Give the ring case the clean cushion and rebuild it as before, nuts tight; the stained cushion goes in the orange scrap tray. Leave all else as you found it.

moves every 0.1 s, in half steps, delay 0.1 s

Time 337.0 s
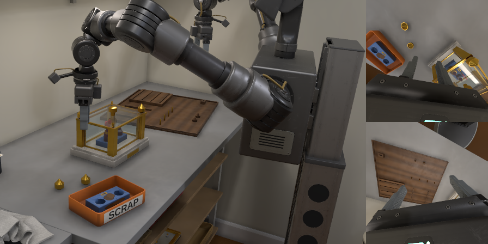C519 R519581664500600500523500403110e570509703 L435613542500600500481500598046e476529499

L517564447500434500500
L516568450500436500500
L514566456500442500500
L511564464500454500500
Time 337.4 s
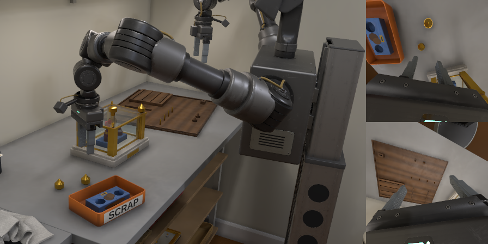C519 R519581664500600500523500403110e570508703 L439628530500600500433500574046e474541483

L509554475500466500500
L506542485500478500500
L503526492500488500500
hold
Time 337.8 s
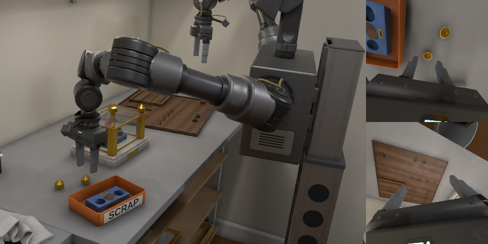C519 R519581664500600500523500403110e570508703 L440638526500600500421500561046e474547479

hold
hold
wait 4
L498524500500498500494e496508503
L496546501500496500500e491520507
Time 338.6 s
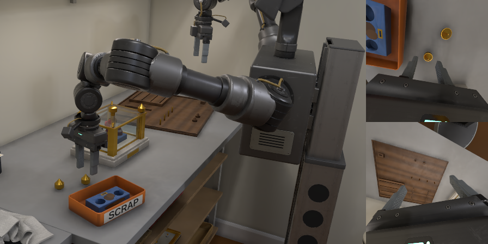C519 R519581664500600500523500403110e570508703 L440638526500600500420500560046e473548479

L496550501
L498538502
L500520500
hold
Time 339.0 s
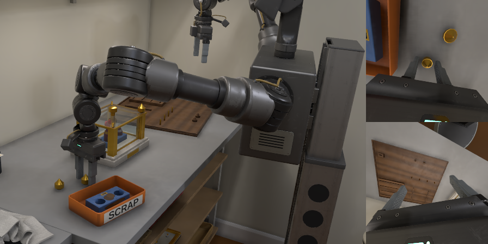C519 R519581664500600500523500403110e570509703 L439648526500600500419500559040e471553481

hold
hold
L500500500500500500480
hold
hold
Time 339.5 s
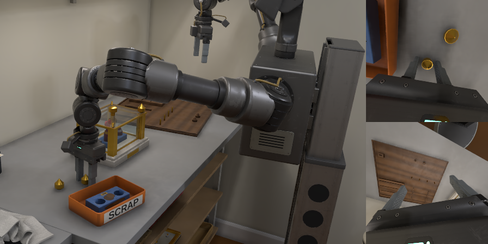C519 R519581664500600500523500403110e570509703 L439648526500600500419500559040e471553480

hold
hold
hold
L500496500500498500494
L500478502
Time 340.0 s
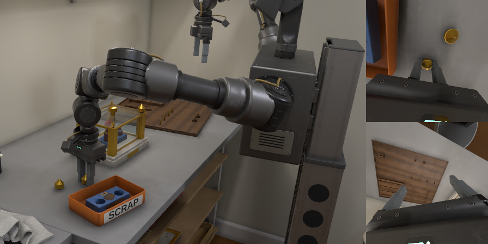C519 R519581664500600500523500403110e570509703 L439648526500600500419500559024e471553480

L502454502500496500500
L503426508500488500500
L506408515500478500500
L512410527500464498500e514446516
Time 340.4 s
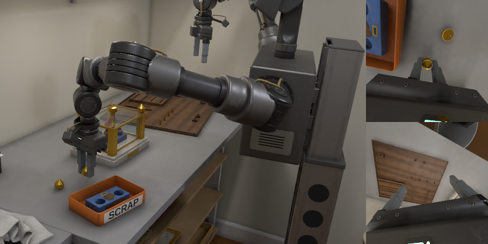C519 R519581664500600500523500403110e570509703 L439639527500600500416500555024e473548480

L513418537500448498500e516438528
L516430544500436500500e513442535
L518438548500432500500e513446537
L518442548500428500500e513452539
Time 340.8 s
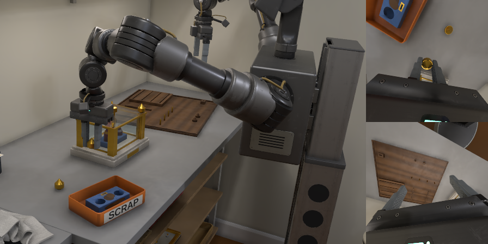C519 R519581664500600500523500403110e570508703 L443619535500600500401500515024e477533487

L518444548502426500500e515452540
L519452550502426500500e513462539
L519460552500424498500e510468543
L519478554500422498500e506478544
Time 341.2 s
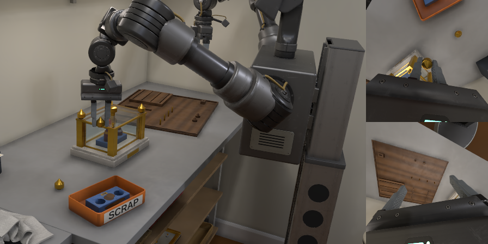C519 R519581664500600500523500403110e570508703 L446609545499600500405500468024e479526493

L519490554500422500500e499490538
L518498548502430500500e492502529
L513500539502440500500
L510500527500456500500
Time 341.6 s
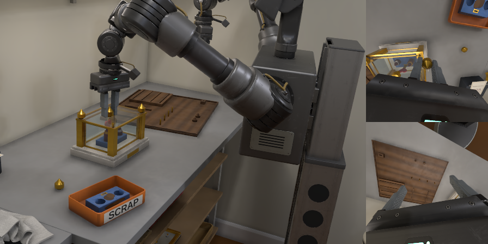C519 R519581664500600500523500403110e570508703 L451606556500600500437500422024e479523502

L508500517500470500500
L505500509
hold
hold
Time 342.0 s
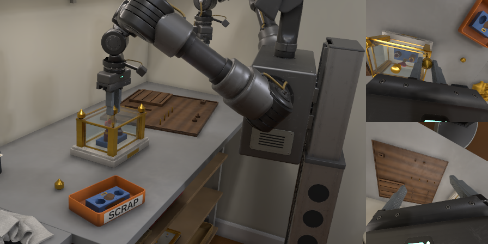C519 R519581664500600500523500403110e570508703 L452606560500600500457500410024e478524505

hold
L500500500500498500500
hold
hold
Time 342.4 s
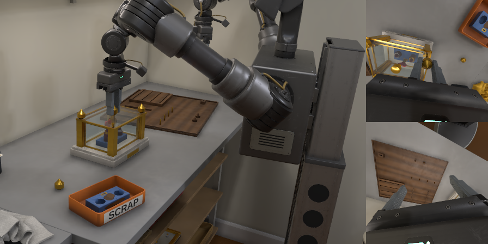C519 R519581664500600500523500403110e570508703 L452606560500600500458500409024e478524505

L500520500
L500540500
L500540500
L500528500
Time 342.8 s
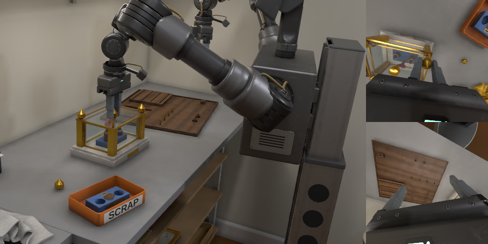C519 R519581664500600500523500403110e570508703 L452611560500600500458500409024e476528505

L500520500
L500516500
hold
hold
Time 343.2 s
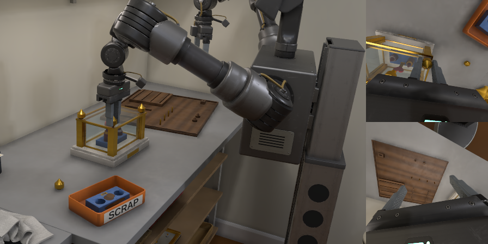C519 R519581664500600500523500403110e570508703 L452615560500600500458500409024e475530505

L500502500500544500500e506490503
L500502500500588500500
L500502500500604500500
L500502500500604500500e509484505
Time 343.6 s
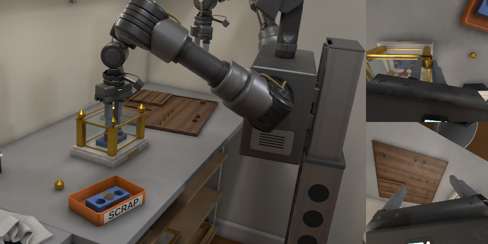C519 R519581664500600500523500403110e570509703 L452615560500600500432500427024e476528505

L500502500500602500500
L500502500500606500500
L500502500500606500500e509484509
L500502498500604500500
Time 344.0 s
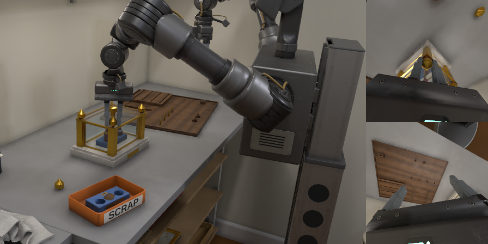C519 R519581664500600500523500403110e570509703 L452615561500600500400500495024e477525506

L500502498500602502500
L500502498498604502500e503498504
L500502500498606500500
L500502500500604500500
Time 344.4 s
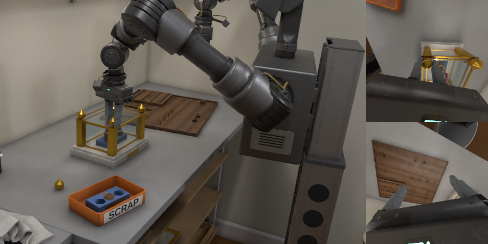C519 R519581664500600500523500403110e570509703 L452615560500600500426500567024e479523507

L500502500500604500500e496504497
L500502500500604500500
L498502500500604500500
L498502500500604500500e500502500
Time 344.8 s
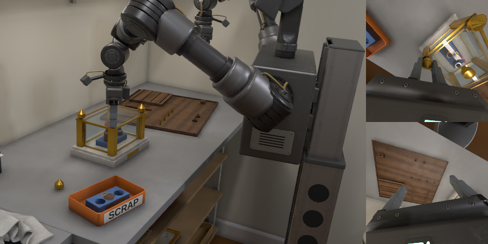C519 R519581664500600500523500403110e570508703 L453615560500600500503500600023e479522508

L498502500500604500500
L498502500500604500500e498502498
L500502500500604500500
L500502500500604500500
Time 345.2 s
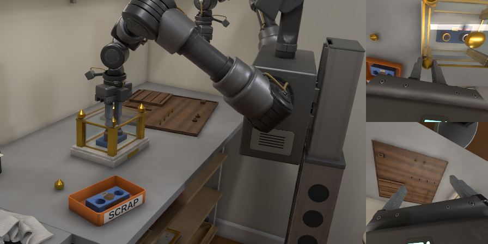C519 R519581664500600500523500403110e570508703 L452615560500600500573500569023e479522508

L500502500500604500500e498504498
L500502500500604500500
L500502500500604500500
L500502500500604500500e496508499
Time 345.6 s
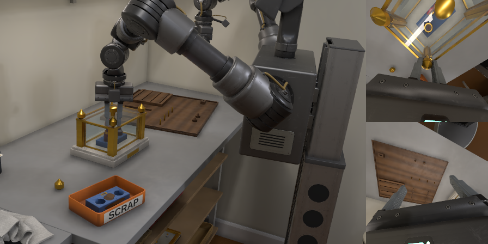C519 R519581664500600500523500403110e570508703 L452615560500600500600500508023e479522508

L500502502500604500500
L500502502500604500500
L500502500500604500500
L500502500500598500500
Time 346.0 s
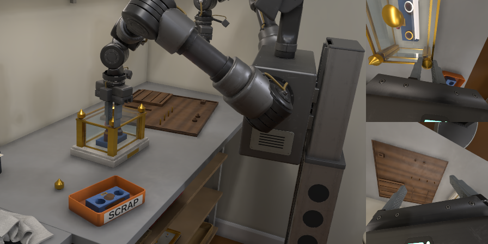C519 R519581664500600500523500403110e570509703 L452615560500600500577500436023e480522508

L500502500500562500500
L500502500500524500500
hold
hold
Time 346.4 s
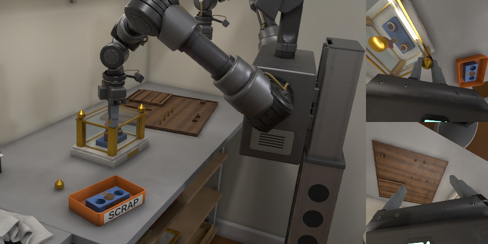C519 R519581664500600500523500403110e570509703 L452615560500600500539500408023e481520509

L500500500500500500500
hold
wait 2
L500500500500492500510
L500502500500478500500
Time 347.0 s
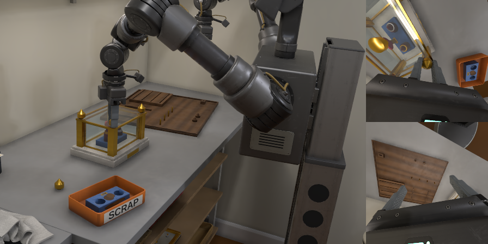C519 R519581664500600500523500403110e570509703 L452615560500600500539500408023e481520509

L500502500500444500500
L500500500500410500500
L500500500500392500500
L500500500500390500500
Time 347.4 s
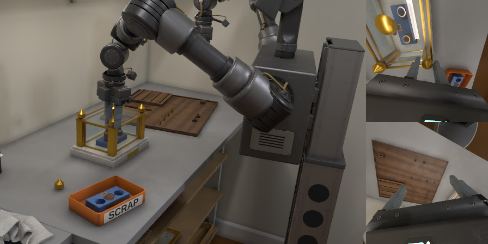C519 R519581664500600500523500403110e570509703 L452616560500600500578500438033e479522508

L500500500500392500500e491514493
L500500500500390500500
L502500500500392500500
L502500500500390500500
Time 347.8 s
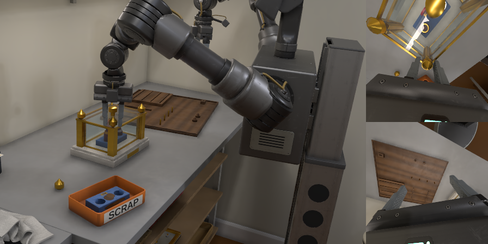C519 R519581664500600500523500403110e570508703 L452616560500600500599500515033e477526506

L500500500500390500500e493512495
L500500500500390500500
L500500500500390500500
L500500500500390500500e502498500
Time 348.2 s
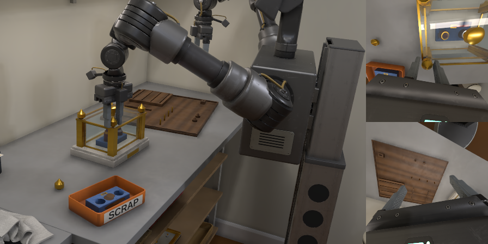C519 R519581664500600500523500403110e570508703 L452616560500600500548500588033e474530505

L500500500500392500500
L500498500500392500500e498504498
L500500500500390500500e502496502
L500500500500390500500e502494502
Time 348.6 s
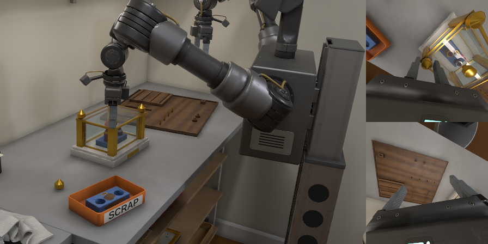C519 R519581664500600500523500403110e570509703 L452616560500600500479500598033e475530505

L502500500500390500500
L500500500500390500500e502498500
L500502500500388500500e504494501
L500498500500390500500
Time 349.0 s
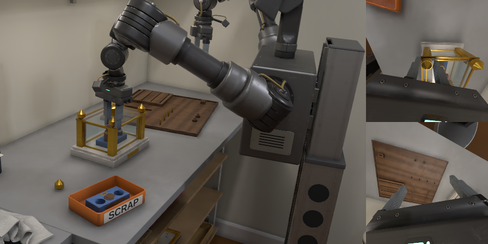C519 R519581664500600500523500403110e570509703 L452616560500600500414500551033e475530505

L500498500500392500500e500498500
L500500500500390500500e502496502
L502500500500390500500
L502500500502390500500e502498500
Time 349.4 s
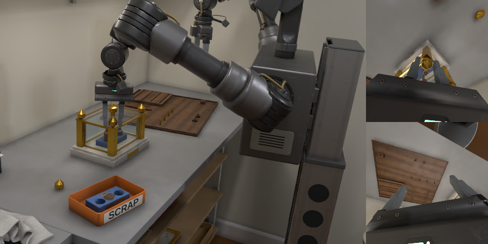C519 R519581664500600500523500403110e570509703 L452616560500600500407500462033e475530505

L500500500502390500500
L500500500500398500500e498504498
L500500500500436500500
L500500500500478500500
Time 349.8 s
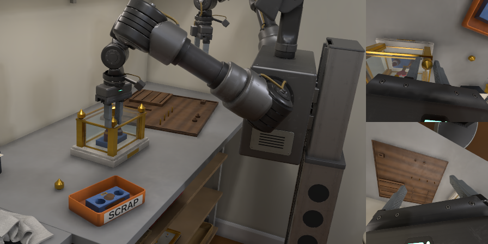C519 R519581664500600500523500403110e570509703 L452616560500600500450500414033e475530505

hold
hold
L500500498500506500487
L500500498500520500500
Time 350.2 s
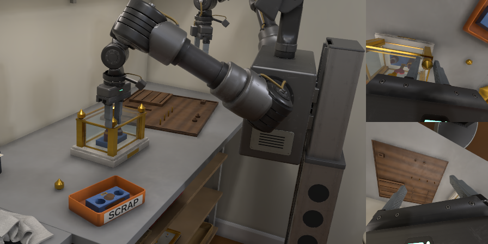C519 R519581664500600500523500403110e570509703 L452616560500600500453500412033e475530505

L500500500500556500500
L500500500500590500500e508484503
L500500500500606500493
L500500500500610500500
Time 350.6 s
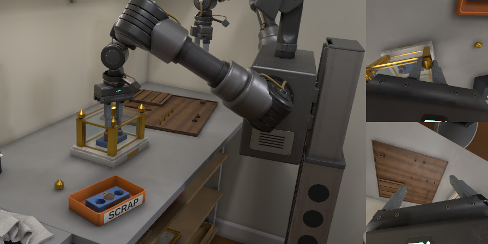C519 R519581664500600500523500403110e570508703 L452616560500600500412500453024e476528505

L500500500500610500500e509482509
L500500500498610500500
L500500500498608500500
L500500500500610500500
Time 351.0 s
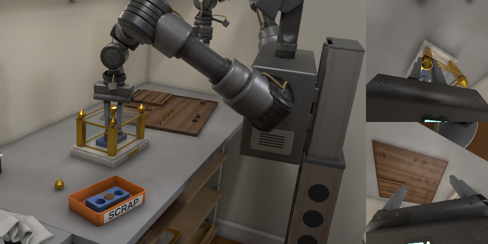C519 R519581664500600500523500403110e570508703 L452616560500600500403500523024e477525507

L500500500500610500500
L500500500500610500500
L500500500500608500500
L500500500500610500500e500502498
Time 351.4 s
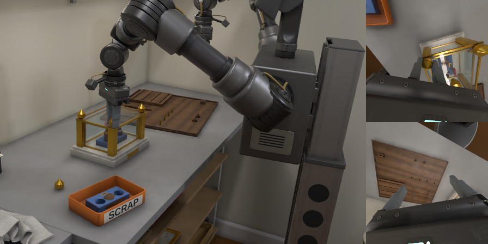C519 R519581664500600500523500403110e570508703 L452616560500600500450500586024e479523508

L500500500500610500500
L500500500500610500500
L500500500500610500500e496506497
L500500500500610500500
